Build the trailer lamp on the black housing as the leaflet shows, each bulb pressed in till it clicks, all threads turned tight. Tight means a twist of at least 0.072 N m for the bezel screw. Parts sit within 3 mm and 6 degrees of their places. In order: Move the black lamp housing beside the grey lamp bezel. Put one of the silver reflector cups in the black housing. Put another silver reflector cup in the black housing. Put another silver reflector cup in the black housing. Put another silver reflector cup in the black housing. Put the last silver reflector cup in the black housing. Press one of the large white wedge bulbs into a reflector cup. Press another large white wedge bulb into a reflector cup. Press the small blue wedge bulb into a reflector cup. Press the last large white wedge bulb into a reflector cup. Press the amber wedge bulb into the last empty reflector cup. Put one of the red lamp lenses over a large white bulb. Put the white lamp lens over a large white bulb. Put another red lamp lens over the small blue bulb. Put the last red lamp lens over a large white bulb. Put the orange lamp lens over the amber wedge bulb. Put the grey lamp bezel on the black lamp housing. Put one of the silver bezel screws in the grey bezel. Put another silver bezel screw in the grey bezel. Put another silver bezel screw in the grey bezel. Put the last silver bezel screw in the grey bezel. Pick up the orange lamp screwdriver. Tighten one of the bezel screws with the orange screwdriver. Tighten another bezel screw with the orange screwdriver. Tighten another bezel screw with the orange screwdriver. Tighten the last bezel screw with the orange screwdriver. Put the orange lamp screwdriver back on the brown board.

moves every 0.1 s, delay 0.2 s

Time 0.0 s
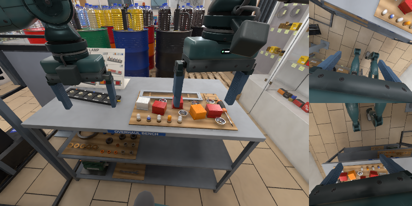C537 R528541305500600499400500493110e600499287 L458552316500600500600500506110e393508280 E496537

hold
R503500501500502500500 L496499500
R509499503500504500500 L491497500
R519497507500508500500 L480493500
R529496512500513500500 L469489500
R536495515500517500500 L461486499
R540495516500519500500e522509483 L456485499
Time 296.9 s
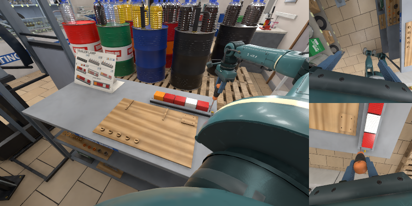C540 R588595391500600500468500595031e603533317 L372533243500600500577500564110e386507175 E460540

R500507500500492500500
R500505500500520500500
R500503499500541500500
R500503500500551500500
R500503500500554500500
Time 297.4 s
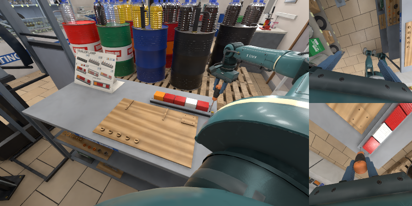C540 R589597391500600500462500593031e603533318 L372533244500600500577500564110e386508175 E460540

R500503500500554500500
R500503500500554500500e501504499
R500503499500554500500
R500503500500554500500
R500503500500554500500
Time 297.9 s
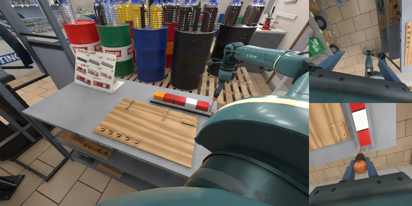C540 R589597391500600500555500583031e603534318 L372533243500600500577500564110e386508175 E460540

R500503500500554500500
R500503500500554500500
R500503500501554500500
R500503500501554500500
R500504500500554500500
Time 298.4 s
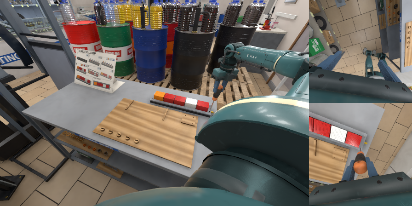C540 R589597391500600500600500490031e603533317 L372533243500600500577500564110e386508175 E460540

R499504500500554500500
R499504500500554500500
R500504500501554500500
R500504500501554501500
R500504501500554500500
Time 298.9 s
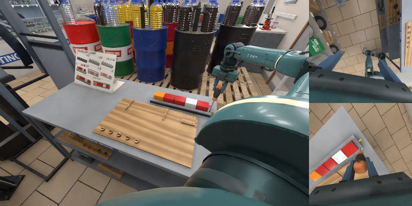C540 R589597391500600500556500417031e603532317 L372533244500600500577500564110e386508175 E460540

R499504501500553500500e500504501
R500504500500554500500
R500504500501554500500
R500504500500554500500
R500503501500550500500
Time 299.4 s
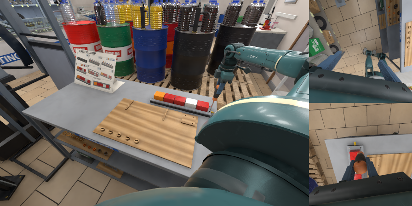C540 R589597390500600501453501412031e603533317 L372533244500600500577500564110e386508175 E460540

R500500501500532500500
R500497500500509500500
R500496500500481500500
R500497500500459500500
R500499500500449500500
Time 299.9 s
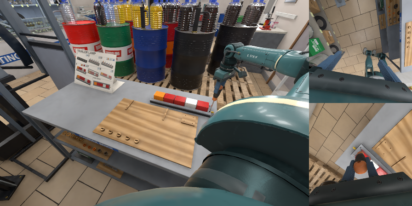C540 R589596390500600501426500433031e603532317 L372533243500600500577500564110e386508175 E460540

R500500500500447500500
R500500500499447500500
R500499500499447499500
R499500500500448500500e501505500
R499500500500447500500
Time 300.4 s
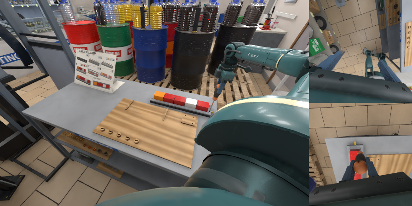C540 R589596390500600500513500401031e603532317 L372533243500600500577500564110e386508175 E460540

R500500500500447500500
R501500500500447500500
R500499500500447500500
R500499500499447500500
R500500500499447499500
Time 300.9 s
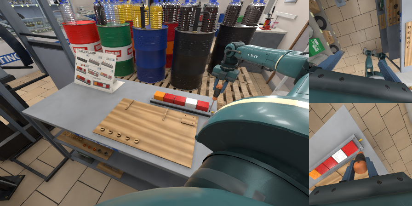C540 R589596390499600500585501447031e603533317 L372533243500600500577500564110e386508175 E460540

R500500500500447500500
R500500500500447500500
R500499500500448500500
R500500500499448500500
R500500500499447500500
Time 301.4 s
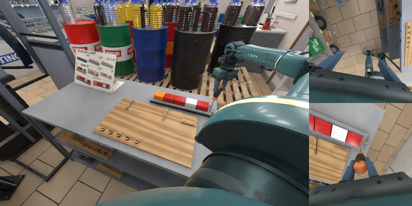C540 R588596390500600500591500541031e603533317 L372533243500600500577500564110e386508175 E460540

R500500500499447500500
R500500500500447500500
R500500500500447500500
R500499500499447500500
R500499500499447500500e500503501
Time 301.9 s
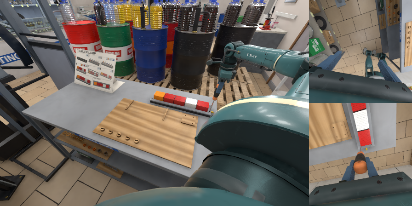C540 R588596390500600499517500599031e603533317 L372533243500600500577500564110e386508175 E460540

R500500500500451500500
R500500500500469500500
hold
R500500500500498500500
hold
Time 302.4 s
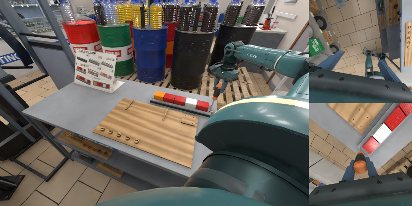C540 R589596391501600500444501583031e603534317 L372533243500600500577500564110e386508175 E460540

hold
R500503500
R500506500500503500500
R499505500500521500500
R500504500500541500500
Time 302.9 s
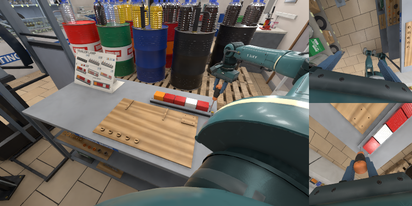C540 R589597391501600500448500585031e603534318 L372533244500600500577500564110e386508175 E460540

R500504500500551500500
R500504500500554500500
R500504500500554500500
R500504500500553501500
R500504500500553501500
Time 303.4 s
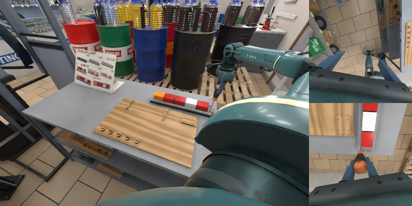C540 R589597391500600500538500592031e603533318 L372533244500600500577500564110e386508175 E460540

R499504500500554500500e501504499
R499504500500554500500
R499504500500553500500
R500504500500553501500
R500504500501554501500
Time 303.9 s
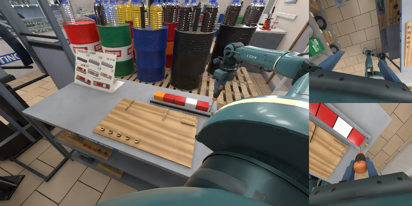C540 R589597391500600500598500520031e603534318 L372533243500600500577500564110e386508175 E460540

R499504500500554500500
R499504501500553500500
R499504500500553500500
R500504500501554501500
R500504500501554500500
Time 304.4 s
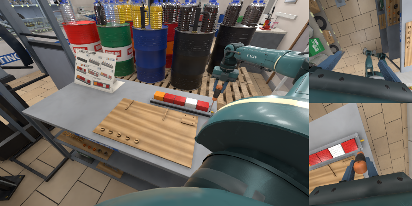C540 R589597390500600500571500429031e603533317 L372533244500600500577500564110e386508175 E460540

R499504501500553500500
R499504501500553500500
R500504500501554500500
R500504500501554500500
R500504501500553500500e500504500
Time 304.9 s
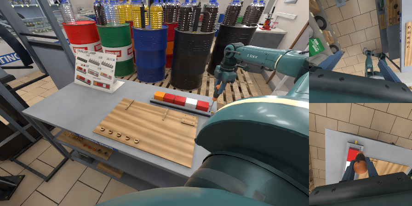C540 R589597390500600501490501400031e603532317 L372533244500600500577500564110e386508175 E460540

R500504501500553500500
R500504500500550500500
R500500500500532500500
R500497500500509500500
R500496500500481500500
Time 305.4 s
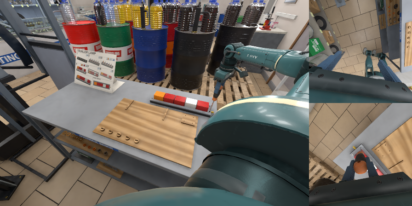C540 R588597390500600500418501442031e603532317 L372533243500600500577500564110e386507175 E460540

R500497500500459500500
R500499500500449500500
R500500500499447500500
R500500500499447500500
R500500500500447500500
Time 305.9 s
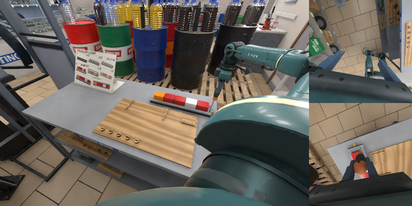C540 R588596390500600500483500401031e603532317 L372533243500600500577500564110e386507175 E460540

R500500500500447500500
R500500499500448499500
R500500500500448500500e501504500
R500500500500447500500
R500500500499447500500
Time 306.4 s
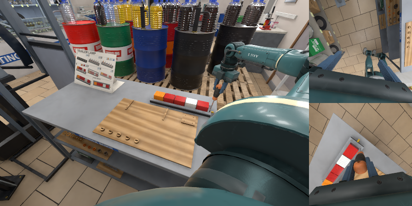C540 R589596390499600500565501424031e603533317 L372533243500600500577500564110e386508175 E460540

R500500500499447499500
R500500500500447500500
R500499500500447500500
R500499500500447500500
R500500500499447500500
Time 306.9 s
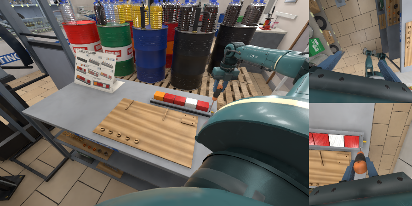C540 R588596390500600500598500522031e603533317 L372533243500600500577500564110e386508175 E460540

R500500500499447500500
R500500500500447500500
R500500500500447500500
R500500500499447500500
R500500500499447500500
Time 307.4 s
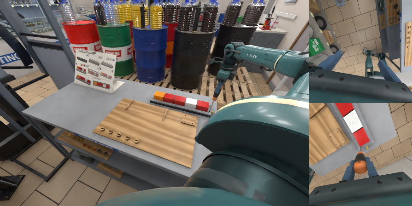C540 R589596390500600500536500593031e603533317 L372533243500600500577500564110e386508175 E460540

R500499500500448500500
R500499500500448500500e501503500
R500500500499451500500
R500504500499468500500
R500507500500492500500
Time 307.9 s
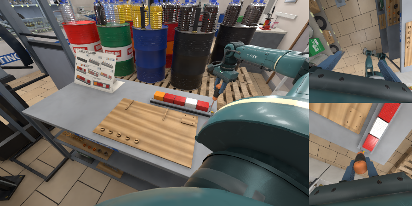C540 R588596391500600500453501588031e603534317 L372533243500600500577500564110e386508175 E460540

R500506500500520500500
R500504500500542500500
R500504500500552500500
R500504500500554500500
R500505500500553500500
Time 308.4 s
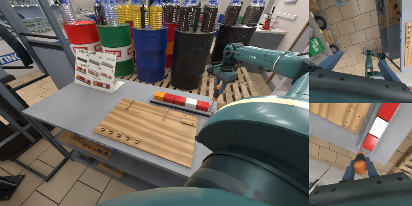C540 R589597391500600500500500600031e603534318 L372533244500600500577500564110e386508175 E460540

R500505500500554500500
R500505500500554500500
R500505500500554500500
R500505500500554500500
R500505500500554500500
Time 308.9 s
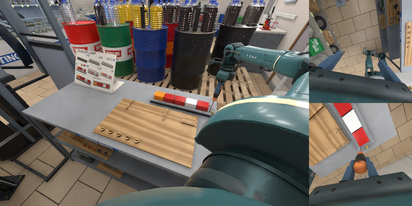C540 R589597391500600500583500556031e603533318 L372533244500600500577500564110e386508176 E460540

R500505500500554500500e501503499
R500505500500554500500
R499505500500554500500
R500505500501554500500
R500505500501554500500
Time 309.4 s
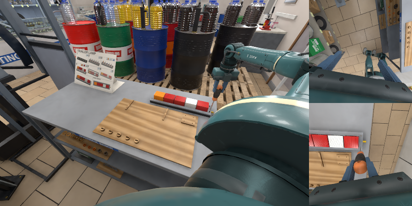C540 R589597391500600500596500471031e603534318 L372533244500600500577500564110e386508176 E460540

R500505500500554500500
R499505501500554500500
R499505500500554500500
R500505500501554500500
R500505500501554500500
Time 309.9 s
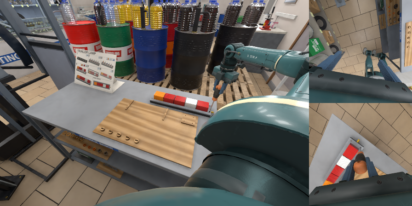C540 R589597391500600501519501402031e603533317 L372533244500600500577500564110e386508175 E460540

R500505501500554500500
R500505501500553500500
R500505500500554500500e500502500
R500505500500550500500e500503500
R500505500500532500500e500502500
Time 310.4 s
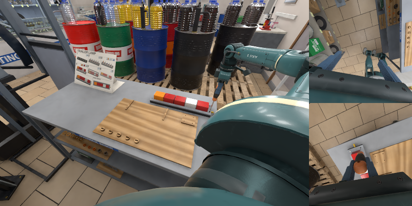C540 R589597391500600501437501423031e603532317 L372533244500600500577500564110e386508175 E460540

R500505500500513500500
hold
hold
R500501501
R500498501499497500500
R500497500499478500500
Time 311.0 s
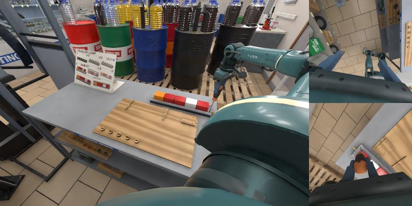C540 R589597391500600501417501444031e603532317 L372533244500600500577500564110e386508176 E460540

R499497499500459500500
R500499500500449500500
R500500500500447500500
R500500500500447500500
R500500500500447500500
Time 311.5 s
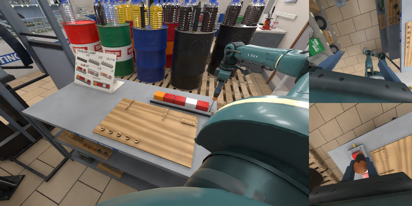C540 R588596390500600501474500404031e603532317 L372533243500600500577500564110e386507175 E460540

R500500500500447500500
R500500500500448499500
R500500500500448499500
R500499500499447500500
R500500500499447500500e500504501
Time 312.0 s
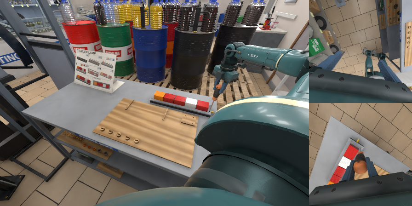C540 R589596390500600501565501424031e603532317 L372533243500600500577500564110e386507175 E460540

R500500500500447500500
R500500500500447500500
R500500500499447500500
R500500500499447500500
R500500500500447500500
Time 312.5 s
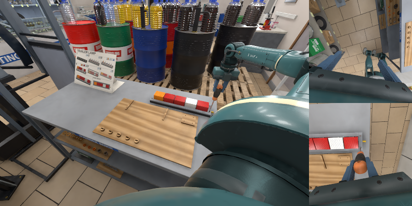C540 R589596390499600500600501503031e603533317 L372533243500600500577500564110e386508175 E460540

R500499500500447500500
R500499500500447500500
R500500500499447500500
R500500500499447500500
R500500500500448500500e501503500
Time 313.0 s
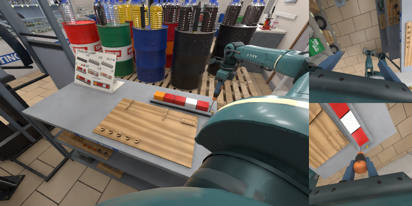C540 R589596390500600500553501585031e603533317 L372533243500600500577500564110e386508175 E460540

R500500500500448500500
R500499500499447500500
R500500500499450500500
R500504500500469500500
R500507500500492500500
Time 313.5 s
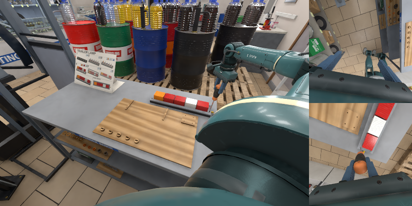C540 R589596390500600499460501592031e603534318 L372533243500600500577500564110e386508175 E460540

R500505500500520500500
R500505500500542500500
R500505500500551500500
R500505500500553500500
R500505500500554500500
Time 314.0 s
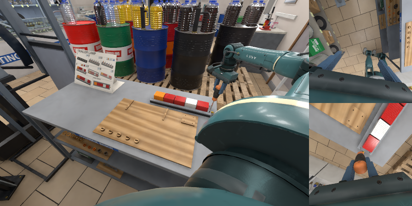C540 R589597391500600500480500598031e603534318 L372533244500600500577500564110e386508175 E460540

R500505500500555500500
R500505500500554500500
R500505500500554500500
R500505500500554500500e501503499
R500505500500554500500
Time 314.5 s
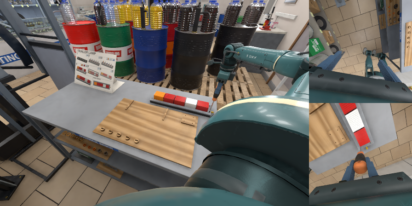C540 R589597391500600500570500571031e603533318 L372533244500600500577500564110e386508176 E460540

R500505500500554500500
R500505500500554500500
R499505500500554500500
R499505500500554500500
R500505500501554500500
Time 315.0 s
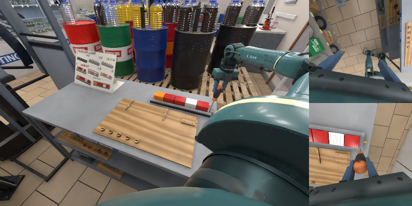C540 R589597391500600500598500481031e603534318 L372533244500600500577500564110e386508176 E460540

R500505500501554501500
R500505500500554501500
R499505501500554500500
R499505501500554500500
R499505500500554500500
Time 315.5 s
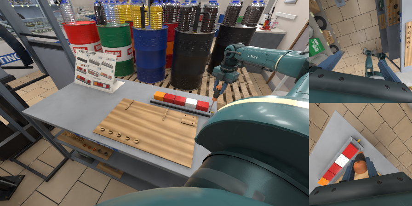C540 R589597391499600501529501404031e603532317 L372533243500600500577500564110e386508175 E460540

R500505500500554500500e500502500
R500505500500554500500e500504501
R500506500500554500500
R499505500500550500500
R499502500500532500500
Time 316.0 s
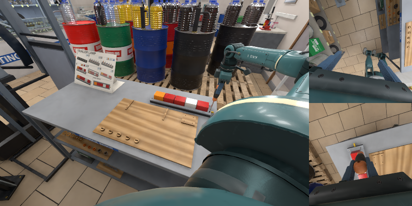C540 R589597391500600501444501417031e603533317 L372533243500600500577500564110e386508175 E460540

R500498501500509500500
R500498500500481500500
R500498500500460500500
R500499500500450500500
R500499500499447500500
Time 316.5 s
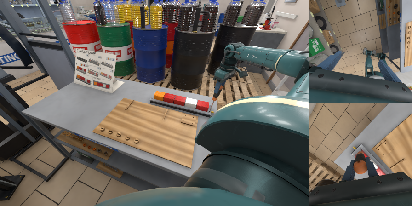C540 R588597390500600501432501427031e603532317 L372533243500600500577500564110e386507175 E460540

R500500500499447500500
R500500500500447500500
R500500500500447500500
R500500500500447499500
R500500500500447499500
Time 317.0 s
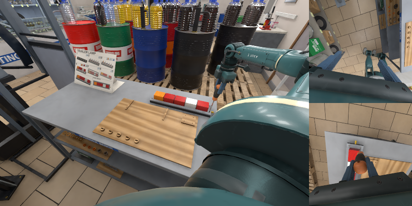C540 R589597390499600501531501405031e603532317 L372533243500600500577500564110e386507175 E460540

R500500500499447500500e500503500
R500499500499447500500
R499500500500447500500
R500500500500447500500
R500500500499447500500
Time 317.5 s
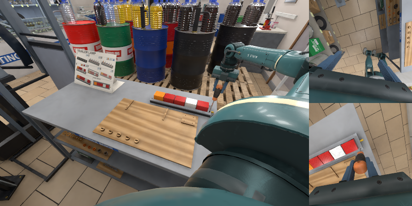C540 R588597390499600500596501474031e603533317 L372533243500600500577500564110e386508175 E460540

R500500500499447500500
R500500500500451500500
R500499500500469500500
hold
R500500500
